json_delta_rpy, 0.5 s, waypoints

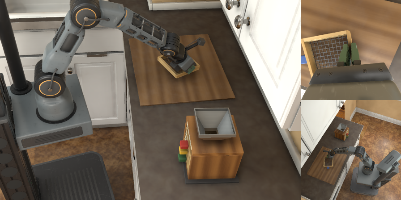R 606 -42 60, 56 12 -82, 23 -97 1, 8. Base. Camera 43 -1103 1043, 25 67 -70, 95 -32 3

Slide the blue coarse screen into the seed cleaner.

{"arm": {"position": {"x": -75.9, "y": -61.9, "z": -11.3}, "rotation": {"roll": -0.1, "pitch": 0.3, "yaw": 17.7}, "grip": 0.00}}
